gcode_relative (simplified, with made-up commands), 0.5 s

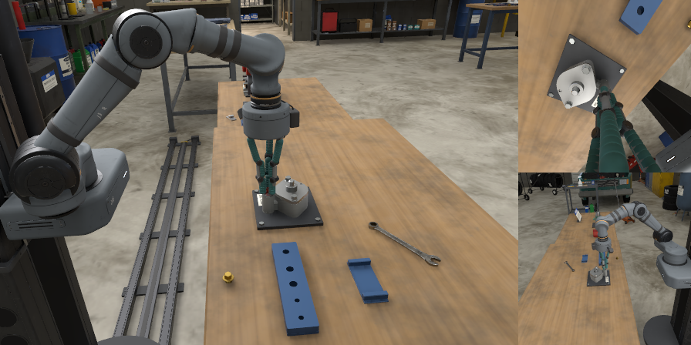R 513 -15 75, 0 0 -100, -29 -96 0, 10. Base. Camera 438 -808 525, 6 89 -46, 100 -8 -3

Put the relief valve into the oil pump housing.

G91 G1 X-0.1 Y0.2 Z-2.2 A0.0 B0.0 C0.0 S27.8
